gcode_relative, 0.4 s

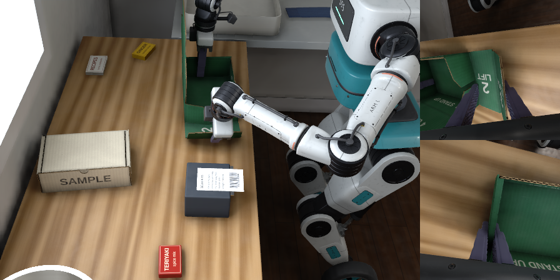R 527 -142 21, 6 -2 -100, -3 100 -2, 9. L 493 176 41, 7 -54 -84, -3 84 -54, 50. Base. Camera 577 1334 1024, -5 -75 -66, -100 3 3

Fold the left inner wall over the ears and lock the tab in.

T1 G91 G1 X0.0 Y0.0 Z0.0 A0.0 B0.0 C0.0 S0.1
T2 G91 G1 X-0.1 Y-17.1 Z20.8 A0.0 B0.0 C0.0 S49.9
